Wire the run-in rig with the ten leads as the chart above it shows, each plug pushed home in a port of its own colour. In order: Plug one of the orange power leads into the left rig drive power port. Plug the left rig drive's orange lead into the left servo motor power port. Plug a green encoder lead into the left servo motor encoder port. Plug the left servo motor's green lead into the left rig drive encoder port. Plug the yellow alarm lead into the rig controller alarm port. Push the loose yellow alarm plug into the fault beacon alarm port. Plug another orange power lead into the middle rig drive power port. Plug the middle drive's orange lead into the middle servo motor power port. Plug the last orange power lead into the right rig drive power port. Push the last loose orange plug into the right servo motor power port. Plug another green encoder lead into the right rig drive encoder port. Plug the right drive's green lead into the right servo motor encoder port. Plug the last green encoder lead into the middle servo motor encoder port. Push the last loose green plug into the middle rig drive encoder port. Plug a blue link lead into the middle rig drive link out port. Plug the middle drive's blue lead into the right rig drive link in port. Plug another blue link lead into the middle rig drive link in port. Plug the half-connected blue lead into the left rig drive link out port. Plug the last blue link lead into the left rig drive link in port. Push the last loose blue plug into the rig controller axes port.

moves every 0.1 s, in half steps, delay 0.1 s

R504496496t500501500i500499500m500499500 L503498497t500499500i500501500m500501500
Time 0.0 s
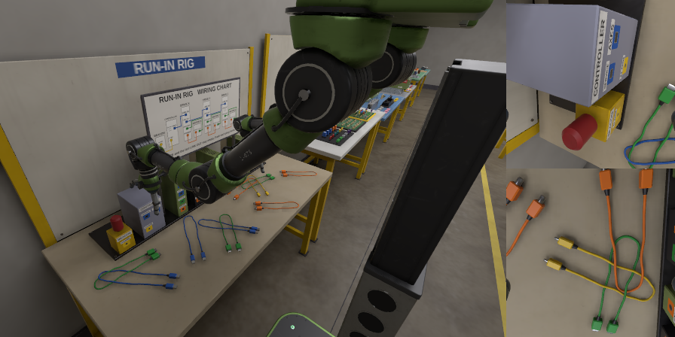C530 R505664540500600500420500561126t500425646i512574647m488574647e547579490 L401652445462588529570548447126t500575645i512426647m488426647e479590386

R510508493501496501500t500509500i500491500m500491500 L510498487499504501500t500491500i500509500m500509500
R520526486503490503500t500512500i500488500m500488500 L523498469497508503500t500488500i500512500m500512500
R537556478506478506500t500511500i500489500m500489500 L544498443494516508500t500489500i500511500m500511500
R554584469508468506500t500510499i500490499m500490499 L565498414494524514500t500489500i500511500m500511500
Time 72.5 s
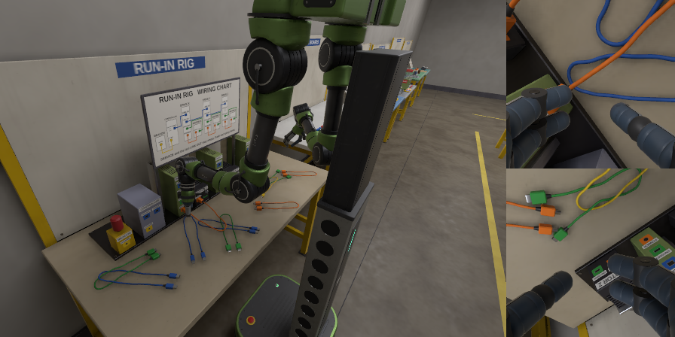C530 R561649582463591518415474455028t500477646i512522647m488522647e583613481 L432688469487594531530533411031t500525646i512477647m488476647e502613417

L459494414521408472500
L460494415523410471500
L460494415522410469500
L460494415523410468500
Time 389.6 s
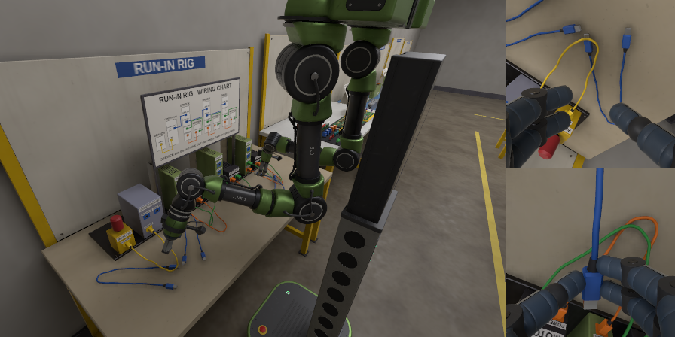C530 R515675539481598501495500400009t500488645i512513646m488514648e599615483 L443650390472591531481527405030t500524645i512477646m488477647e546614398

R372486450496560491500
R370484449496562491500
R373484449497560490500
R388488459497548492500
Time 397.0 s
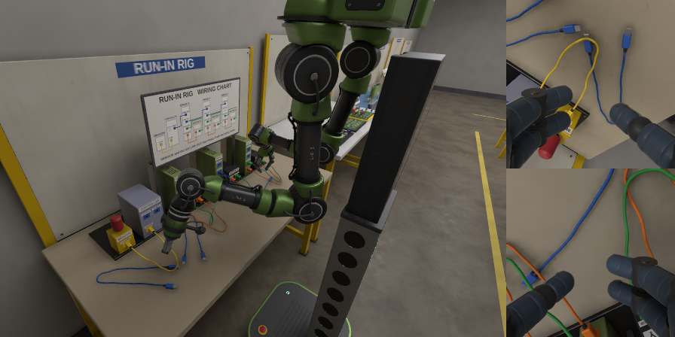C530 R527674552494600504409496459026t500478646i512521646m488521646e585615493 L443651390472591531481527405030t500524645i512477646m488477647e546614398

R627524605506554495500
R627526605506554495500
R627524605506554495500
R624524605506554495500
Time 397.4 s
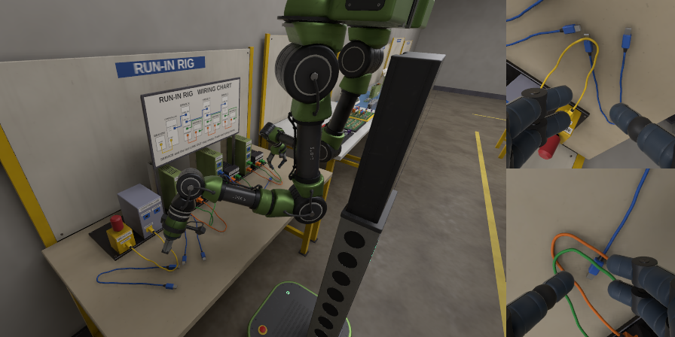C530 R546678568498600507401499487026t500478646i512521646m488521646e586614497 L443651390472591531481527405030t500524645i512477646m488477647e546614398

R621524600508550497500
R610522593508546497500
R593518576506538498500
R570512558506530498500
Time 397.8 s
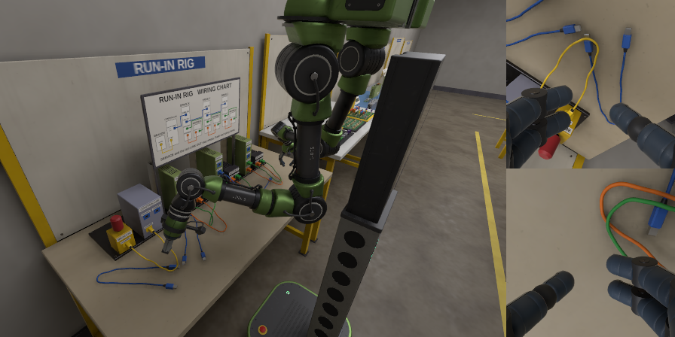C530 R565682583501599510401500514026t500478646i512521646m488521646e586613505 L443651390472591531481527405030t500524645i512477646m488477647e546614398

R543506535503520498500
hold
R509500506
hold
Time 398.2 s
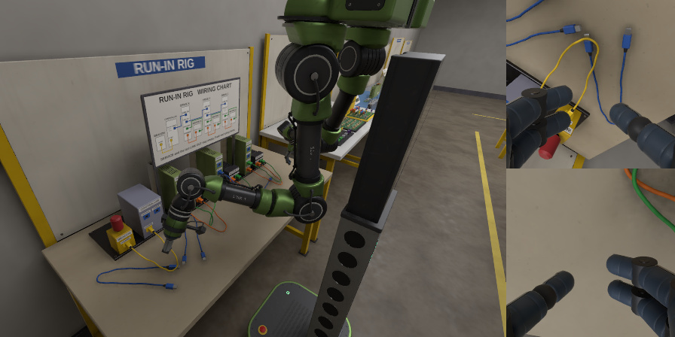C530 R572683589503599511403500525026t500478646i512521646m488521646e586612509 L443650390472591531481527405030t500524645i512477646m488477647e546614398

hold
hold
B502503500
B509513500
B518526500
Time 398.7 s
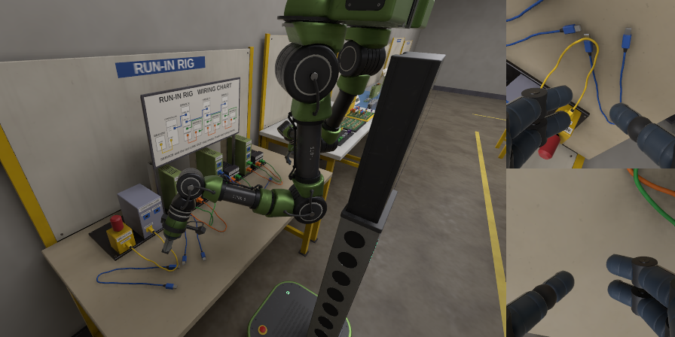C530 R571683589503599512403500525026t500478646i512521646m488521646e584612508 L443650390472591531481527405030t500524645i512477646m488477647e544614397

B526538500
B531545500
B532548500
B530545500
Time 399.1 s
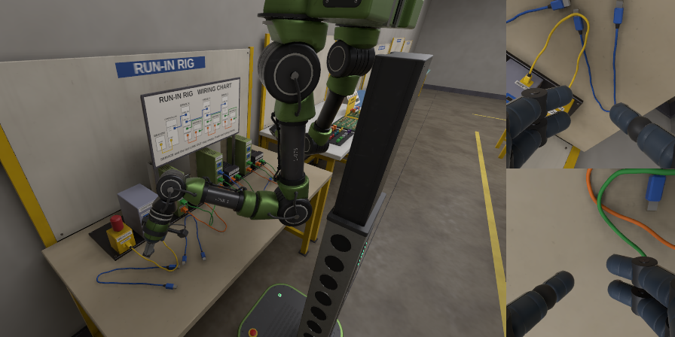C530 R553683583504599512403501525026t500478646i512521646m488521646e564612501 L424650383472591531481527405030t500524645i512477646m488477647e523614391

B524536500
B516523500
B506510500
hold
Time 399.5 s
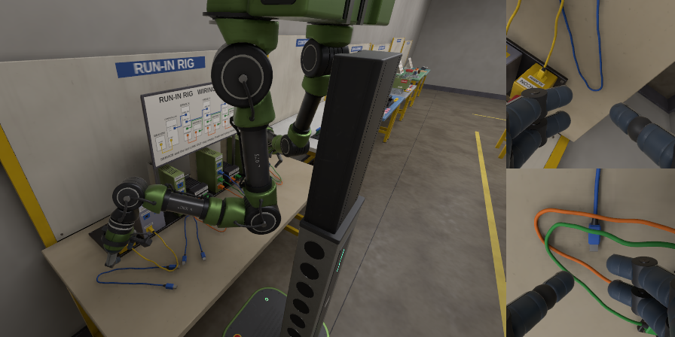C530 R537683577504599512403501525026t500478646i512521646m488521646e552612497 L408651377472591531481527406030t500524645i512477646m488477647e512614386

hold
hold
hold
hold
